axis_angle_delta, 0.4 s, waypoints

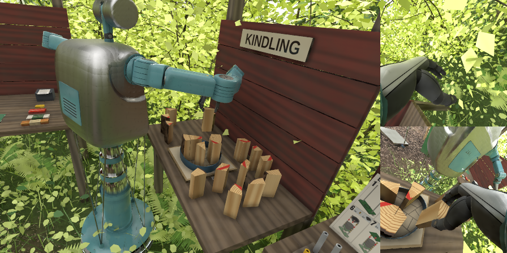R 399 -320 1066, -1 1 -100, -63 77 1, 49, tips 16 14 124, 21 77 125, 4 78 125. L 364 501 1035, 0 0 -100, -88 -48 0, 62, tips 15 -8 124, 21 -85 126, 4 -85 126. Base. Camera -472 -881 1487, 70 55 -46, 64 -76 8

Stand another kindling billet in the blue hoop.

right position: 0.2 0.2 -6.7; rotation: -0.12 -0.70 0.71 0.7; gripper: 3.4; thumb: 0.1 2.0 -0.3; index: 0.0 -1.1 -0.2; middle: 0.0 -0.9 -0.2
left position: 0.0 -0.1 0.0; gripper: 6.2; thumb: 0.0 0.0 0.0; index: 0.0 0.0 0.0; middle: 0.0 0.0 0.0
base: 0.0 0.0 0.0
